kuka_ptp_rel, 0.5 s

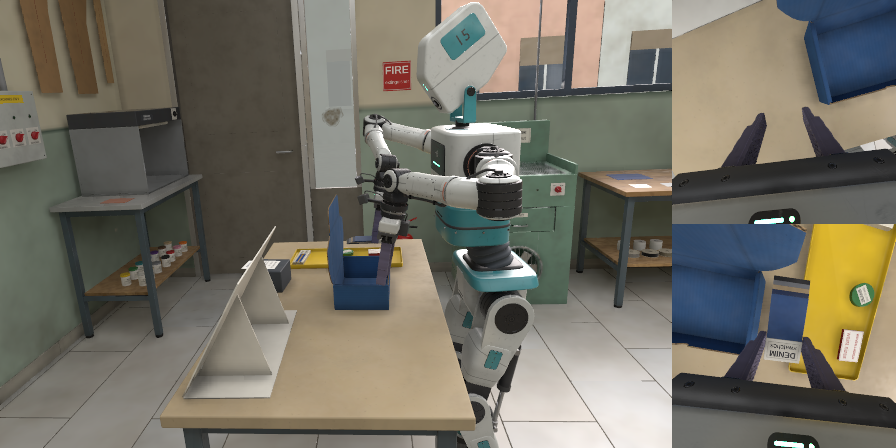R joints 108 35 -113 135 -99 73 105, 334 -126 928, 17 -2 -98, -8 -100 1, 58. L joints 89 78 -90 138 -99 82 45, 345 280 947, 17 -4 -99, -26 -97 0, 60. Torso joints 385. Base. Camera 448 1473 1427, 1 -96 -27, -100 0 -5

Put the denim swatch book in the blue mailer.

R: PTP_REL {A1 -4.20, A2 -23.42, A3 5.37, A4 -17.02, A5 4.02, A6 1.28, A7 8.03}
R: GRIP(54.7)
L: PTP_REL {A1 0.06, A2 -0.10, A3 0.05, A4 0.01, A5 0.06, A6 0.11, A7 0.10}
